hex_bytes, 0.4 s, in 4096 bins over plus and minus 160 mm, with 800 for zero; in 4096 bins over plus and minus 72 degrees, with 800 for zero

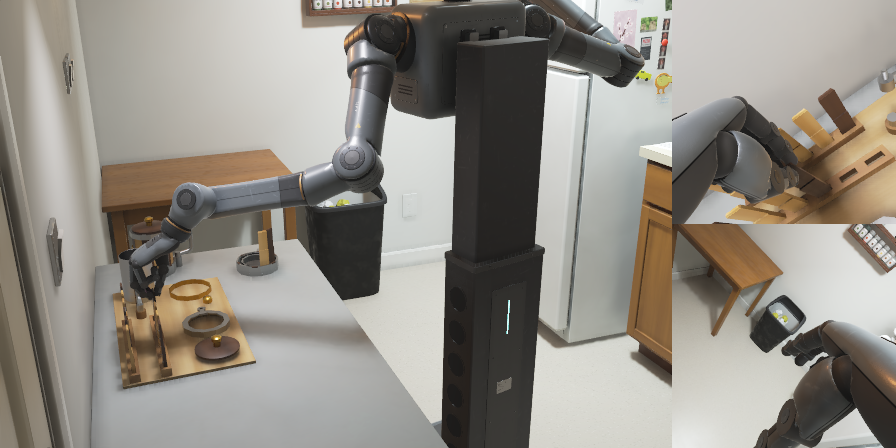R 529 261 2215, 0 100 0, -49 0 87, 96, tips 17 -13 122, 29 106 123, 6 107 125, -18 107 121. L -414 649 1399, 0 100 0, 95 0 32, 0, tips 17 -39 123, 24 -56 125, 6 -55 125, -13 -41 58. Base. Camera 1603, -1 34 94, 100 3 0

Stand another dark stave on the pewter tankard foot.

8008008008008008000008008008008008008008008008008008008009F79EB68D8087FE9B6FFF8008008008008008008008008007FF7F77F4800800800
